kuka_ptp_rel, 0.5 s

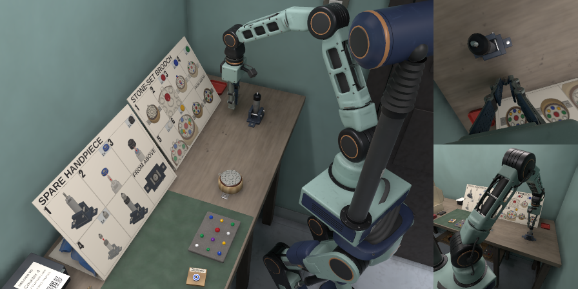R joints 13 33 22 91 -14 59 -11, 559 29 913, 0 0 -100, -41 91 0, 19. Torso joints 285. Camera -383 925 1914, 55 -47 -69, -66 -76 0

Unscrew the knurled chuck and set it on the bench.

PTP_REL {A1 -1.52, A2 2.14, A3 -2.42, A4 1.64, A5 0.50, A6 -4.07, A7 15.98}
GRIP(0.0)
